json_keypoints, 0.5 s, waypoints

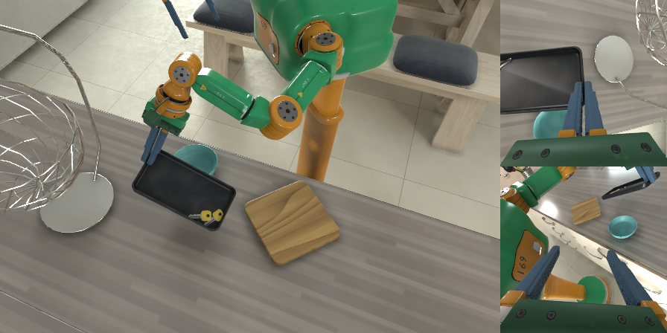R 296 -54 283, -15 80 -58, 90 -13 -41, 80. L 512 222 176, 49 3 -87, 69 -62 37, 3. Camera 507 788 829, -23 -56 -80, -92 38 0
{"right": {"points": [313.6, -149.8, 352.7, 250.4, -47.4, 303.5, 340.6, -60.3, 262.3]}, "left": {"points": [452.9, 218.8, 280.7, 520.1, 214.8, 180.7, 504.1, 229.2, 172.1]}}

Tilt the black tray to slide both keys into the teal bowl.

{"right": {"points": [313.3, -150.1, 352.7, 250.4, -47.6, 303.4, 340.7, -60.6, 262.4]}, "left": {"points": [422.1, 169.4, 330.5, 494.5, 131.7, 242.0, 481.5, 140.7, 229.8]}}
